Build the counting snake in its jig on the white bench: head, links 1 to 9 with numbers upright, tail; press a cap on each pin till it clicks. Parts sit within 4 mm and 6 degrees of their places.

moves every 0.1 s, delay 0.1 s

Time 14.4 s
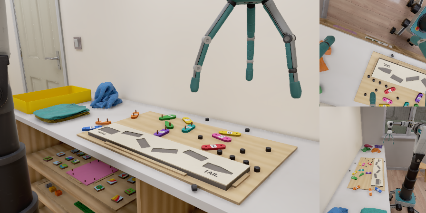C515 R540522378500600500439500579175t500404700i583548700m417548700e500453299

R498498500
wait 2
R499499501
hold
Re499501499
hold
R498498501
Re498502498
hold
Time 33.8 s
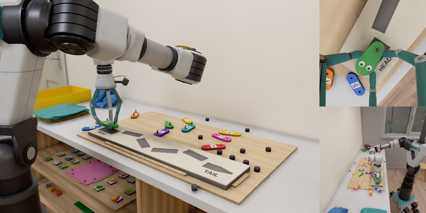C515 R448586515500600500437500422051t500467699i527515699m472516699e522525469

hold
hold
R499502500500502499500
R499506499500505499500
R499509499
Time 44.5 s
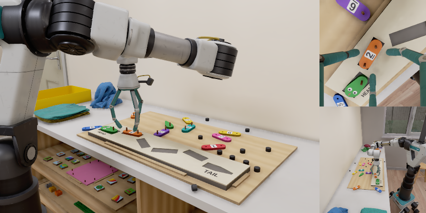C515 R472584502500600500446500416067t500460700i535520699m466520699e540517445

R514490494500496500500t500490500i508505500m492505500
R531488488500492500500
R546490482500488500500
R560494477500484500500
R568496474500482500500
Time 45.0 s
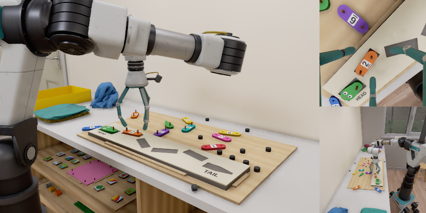C515 R482581498500600500454500411085t500451700i542525699m458524699e543513438

R573498472500481500500
R574499472500481500500
R575498473500481500500
R575499473500481499500
R575499472500480499500
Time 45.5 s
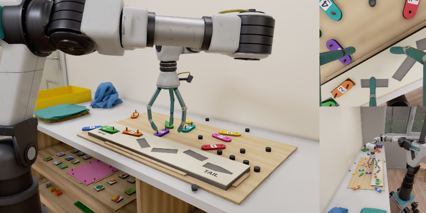C515 R511581487499600500478500402085t500451700i542525699m458524699e550501410

R574501472500480499500
R571508473500481500500
R565516475500483500500
R551520480500486500500e497491479
R536518486501490499500e497495487
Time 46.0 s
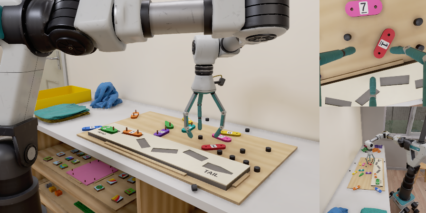C515 R539584476499600500503500400085t500451700i542525699m458524699e548489392

R520511492
hold
hold
hold
hold
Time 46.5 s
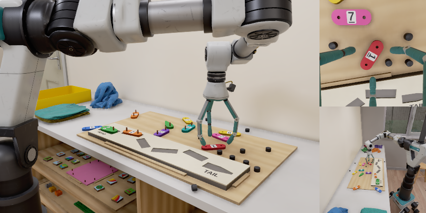C515 R547589473500600500510500401085t500451700i542525699m458524699e547488388

hold
R498511498t500506500i495497500m505497500
R498521497499500500500t500511500i490494500m510494500
R498523497t500512500i490494500m510494500
R498516498t500512500i490494500m510494500
R498506499t500512500i490494500m510494500
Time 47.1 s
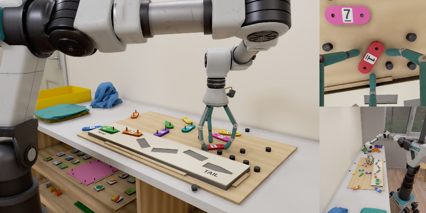C515 R547594473500600499510499400063t500462700i533519699m467519699e548489389

R498500499t500512500i490494500m510494500
Rt500502500i499500500m501500500
R499499498t500504499i497498499m503498499
Rt500505499i497498499m503498499
R499497498
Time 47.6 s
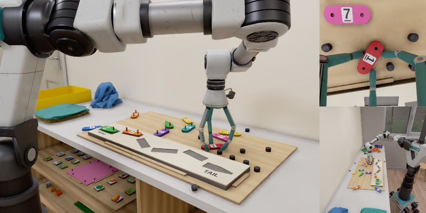C515 R546595473500600500510500401044t500470699i525514699m476514699e548489390

R497491499500499500500m503498500
R495482500500497500500
R487468504500490500500
R479458508500481500500
R467452513500470500500
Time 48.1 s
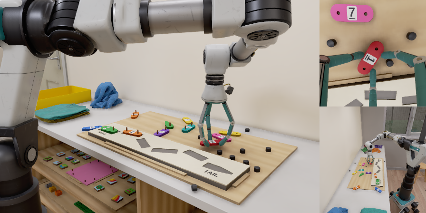C515 R545589473500600500516500401041t500472699i523514699m478514699e548488389

R458453516500462500500
R451463519500457500500
R449476520500454500500
R448488520500453500500
R448495521500453500500
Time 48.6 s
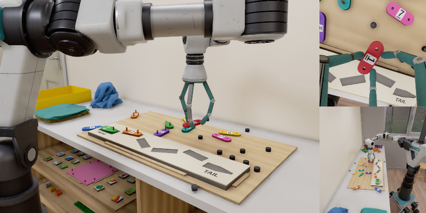C515 R528575481500600500564500423041t500472699i523514699m478514699e549491394

R448497521500453500500e502521539
R448499521500453500500e500521541
R448498521500453500500e498520543
R447499520500453500500e496520545
R448499520500453500500e494518546
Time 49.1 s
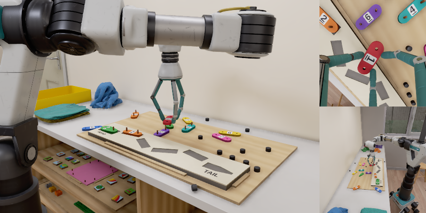C515 R508574490500600500598500478041t500472699i523514699m478514699e550500410

R448499520500453500500e491519548
R448498520500453500500e489518548
R448499520500453500500
R448500520500453500500
R448504520500453500500
